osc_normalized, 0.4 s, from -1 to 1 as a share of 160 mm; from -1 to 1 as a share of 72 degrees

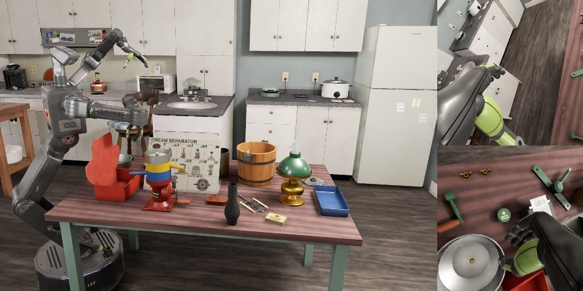R 353 -102 210, -47 5 -88, 88 -10 -47, 27, tips 15 26 125, 21 68 126, 4 68 126, -12 68 122, -28 70 109. L 483 80 610, 0 0 -100, -100 0 0, 96, tips 15 29 113, 21 -122 114, 4 -122 115, -13 -123 111, -29 -119 91. Base. Camera -276 -1942 748, 54 79 -30, 82 -57 1

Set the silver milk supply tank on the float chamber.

[-0.038, 0.015, -0.445, 0.000, 0.003, 0.001, 0.44, 0.000, 0.000, 0.000, 0.000, 0.000, 0.000, 0.000, 0.000, 0.000, 0.000, 0.000, 0.000, 0.000, 0.000, 0.000, 0.000, 0.000, 0.000, 0.000, 0.000, 0.000, -1.00, 0.000, 0.000, 0.000, 0.000, 0.000, 0.000, 0.000, 0.000, 0.000, 0.000, 0.000, 0.000, 0.000, 0.000, 0.000, 0.000, 0.000, 0.000]
